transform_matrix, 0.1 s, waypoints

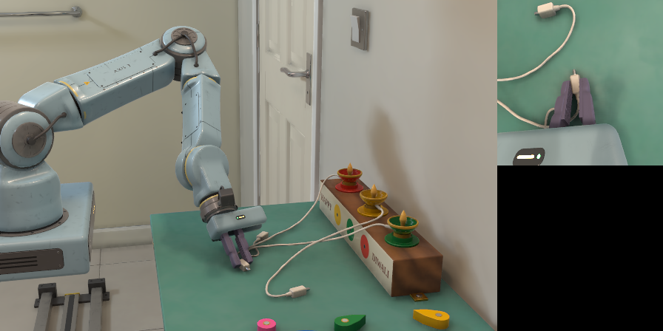R 449 -212 16, 23 -69 -69, -95 -32 0, 12. Camera 277 -1261 533, 17 94 -31, 98 -18 -1
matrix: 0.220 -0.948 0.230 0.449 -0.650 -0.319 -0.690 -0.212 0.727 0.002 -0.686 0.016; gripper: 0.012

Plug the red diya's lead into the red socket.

matrix: 0.224 -0.947 0.230 0.450 -0.654 -0.321 -0.685 -0.213 0.722 0.003 -0.692 0.023; gripper: 0.000
